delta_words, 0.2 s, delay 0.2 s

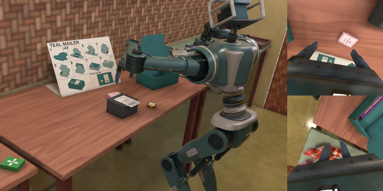R 417 542 1911, -17 98 13, -97 -15 -18, 30. L -46 615 1579, -16 97 16, -63 2 -78, 108. Base. Camera 723, 4 41 91, 99 -10 0

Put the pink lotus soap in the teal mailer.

R right 0 L left 41 down 16 near 41 cw 16 tipleft 2 B500500500
